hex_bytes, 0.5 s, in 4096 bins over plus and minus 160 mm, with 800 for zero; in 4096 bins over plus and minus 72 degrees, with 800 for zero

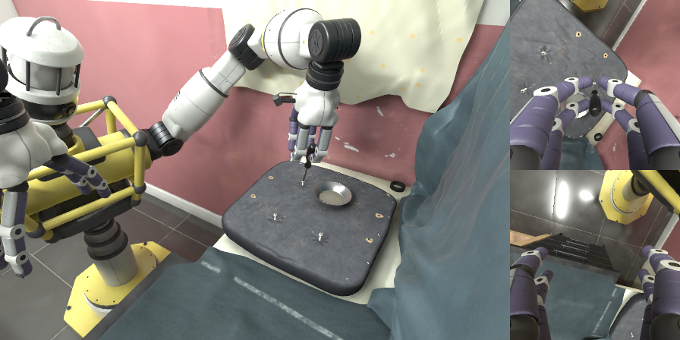R -446 455 445, 0 100 0, 24 0 97, 202, tips 29 -117 235, 29 116 235, -29 116 235, -29 -116 235. L 146 445 734, -7 97 24, -3 -25 97, 11, tips 29 19 235, 29 -18 235, -29 -22 235, -29 24 235. Camera 672, 0 58 82, 100 0 0

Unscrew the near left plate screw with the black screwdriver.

8007FF8008008008000008008008008008008008008008008008008007AE8EF7C37D47FFC6DF0F800800800800800800800800800800800800
